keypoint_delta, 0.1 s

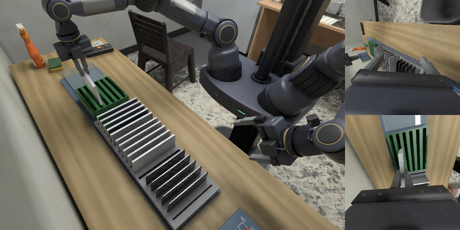R -322 449 637, 6 100 -1, 82 -4 57, 10. L 220 470 346, -45 71 54, 45 70 -55, 103. Base. Camera 1449, 1 73 68, 100 -2 0

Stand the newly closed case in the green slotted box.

R467506514494500501485502499 L500500500500500500500500500 B500500500
